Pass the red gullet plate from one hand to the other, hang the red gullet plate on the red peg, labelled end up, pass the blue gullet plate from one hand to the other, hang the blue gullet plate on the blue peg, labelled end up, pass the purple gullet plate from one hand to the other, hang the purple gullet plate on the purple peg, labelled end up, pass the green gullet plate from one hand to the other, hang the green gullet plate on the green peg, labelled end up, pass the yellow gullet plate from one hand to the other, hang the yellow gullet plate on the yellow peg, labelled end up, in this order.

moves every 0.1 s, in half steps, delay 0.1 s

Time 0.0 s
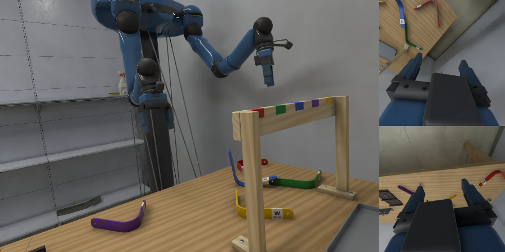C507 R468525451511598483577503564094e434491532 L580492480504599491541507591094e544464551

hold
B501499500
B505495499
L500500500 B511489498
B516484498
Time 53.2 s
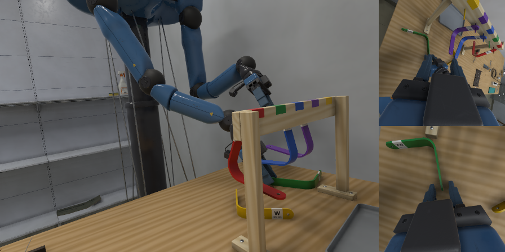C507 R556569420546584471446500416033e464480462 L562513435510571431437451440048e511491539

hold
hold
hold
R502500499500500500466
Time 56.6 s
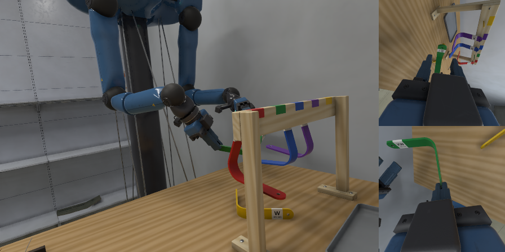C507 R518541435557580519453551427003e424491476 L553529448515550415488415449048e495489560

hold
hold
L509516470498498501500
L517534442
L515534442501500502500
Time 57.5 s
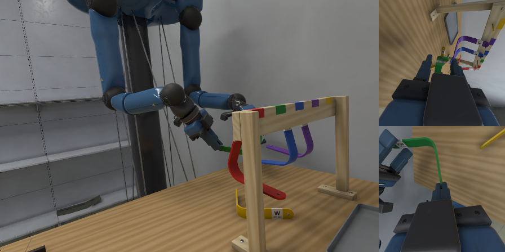C507 R518541435557580519453551428003e424491476 L556536435515550414489415449048e503491551

R499498503
hold
hold
L500502500500500500460
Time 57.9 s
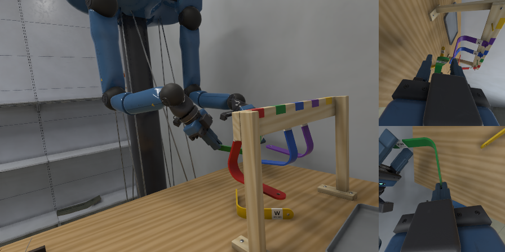C507 R518541435558579519454551428003e424491477 L556536436515549414489415449048e503491551

L500500500500500500460
L498498501500500500460
hold
L500500500500500500460
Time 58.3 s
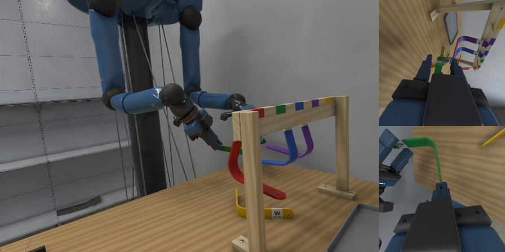C507 R518541435558580519454551428003e424491476 L556536436515549414489415449043e503491551

L500500500500500500471
hold
hold
hold
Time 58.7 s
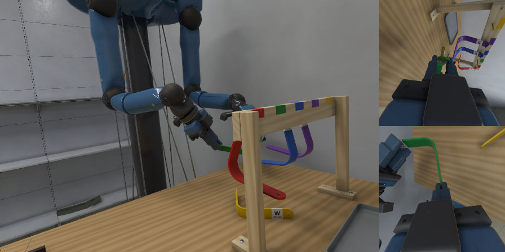C507 R518541435557580519454551428003e424491476 L556536436515550414489415449025e503491551

hold
R500500500500500500530
hold
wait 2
L500498500
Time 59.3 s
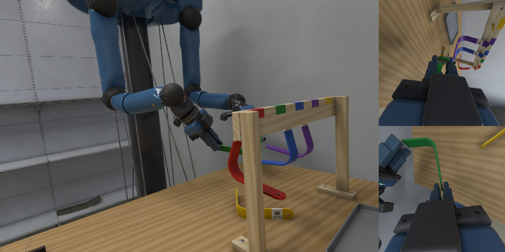C507 R518541435557580519453551428018e424491476 L556536436515550415489415449025e503491551

hold
hold
hold
R495490498 L497494495501500497500
R483476493498498501500 L495490487503502494500
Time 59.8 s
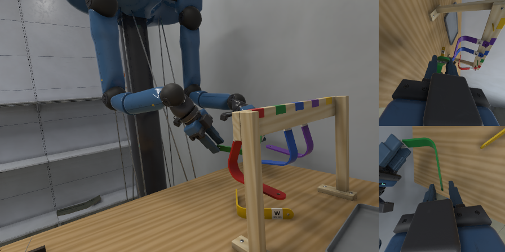C507 R518541435557580519454551428033e424491476 L556536436516550415489415448025e503491551

R470470486492494502500 L490482476509506491500
R464470478488490502500 L485472467511508487500
R459472470484486504500 L480464461513508482500
R453476462480484506500 L474462455516508478500
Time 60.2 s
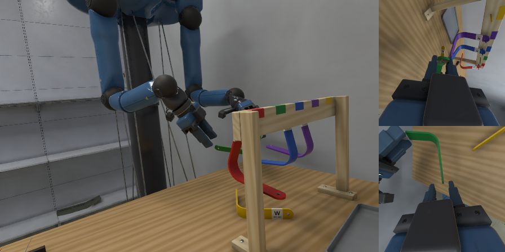C507 R511535431555582517457545422033e423491478 L553532430517554418478421443025e505491549

R452482455476480506500 L470462448517510477500
R451492449474478507500 L466460443520514478500
R453500445475476509500 L463462443520514478500
R455504445473476509500 L462466441520514478500
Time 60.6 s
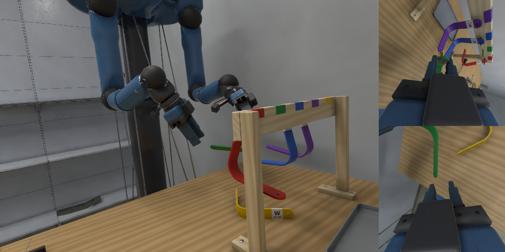C507 R499532420548587509471526408033e423491477 L545522417521563426458438434025e510491537

R455508445473476509500 L461470439522514477500
R455510445476474510500 L461472439522514477500
R455510445476474510500 L460476437521516480500
R454510443474474511500 L460482437521516480500
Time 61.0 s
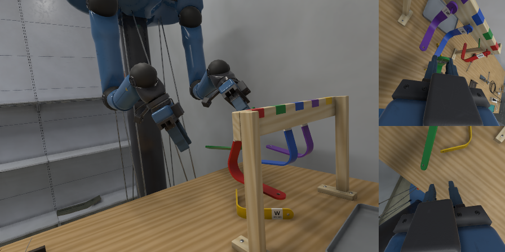C507 R491534409542591502486508401033e424491476 L538517405525570433443456431025e512489524

R460510449477478512500 L462488436523516479500
R467508459482482509500 L463494434524518481500
R474506468486486507500 L472498433522518482500
R483504475489490506500 L488504434522518482500
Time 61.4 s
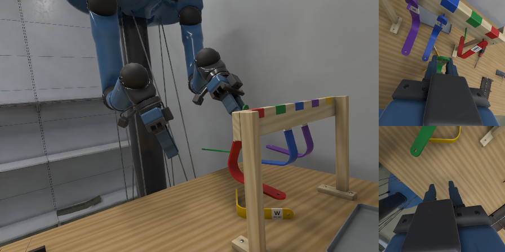C507 R482536398536593494502493400033e426491473 L530515390529577443428478434025e510483505

R490502485493492504500 L500508439519516485500
R494500492 L507508449515512490500
L509506461511508492500
L511504474508506494500
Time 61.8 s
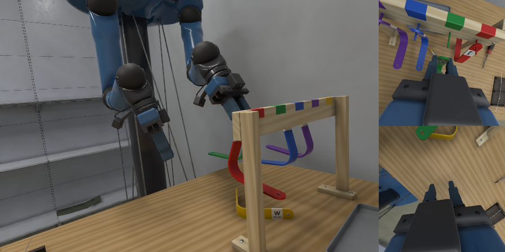C507 R480536395534594492507489401033e426491472 L530518377532581451420495440025e509472488

L510500484
L507498492502502499500
hold
L502498499
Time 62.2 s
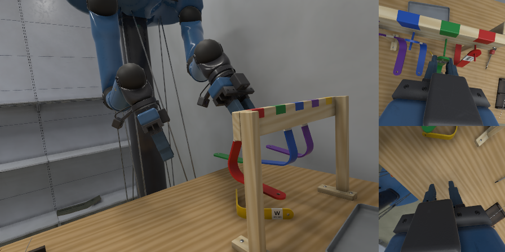C507 R480536395534594492507489401033e426491472 L532518374533581452419499442025e510467482

hold
hold
hold
L498500501503498501500
L498502501
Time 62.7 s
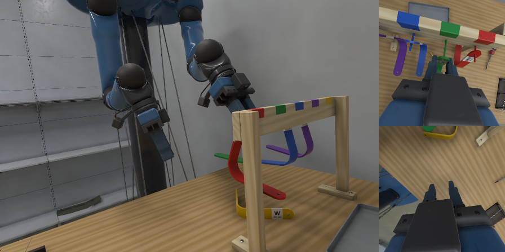C507 R480536395534594492507489401033e426491472 L532518373533582453419499442025e510467481

L499502498
L503502496
L505500493
L507500492
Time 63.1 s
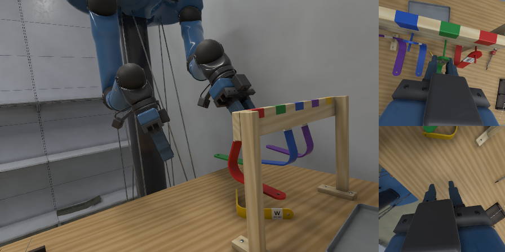C507 R480536395534594492507489401033e426491472 L532519373533582453419500441025e510465480

L510500488497500499500
L512500485494500497500
L511502483488500490500
L511502483485500488500
